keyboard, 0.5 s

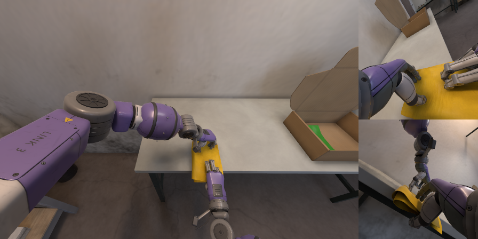R 129 573 235, 4 67 74, 4 -75 67, 55, tips 15 10 124, 24 80 125, 6 81 125, -10 40 66. L 127 548 335, 0 100 0, -91 0 -41, 44, tips 15 -18 124, 24 -76 125, 6 -77 125, -10 -40 66. Base. Head 0 46. Camera 1386, 0 72 70, 100 0 0

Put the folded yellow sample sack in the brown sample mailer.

R> r6 s5 x16 thumb 0 6 0 index 0 -8 0 middle 0 -8 0 L> thumb -1 1 0
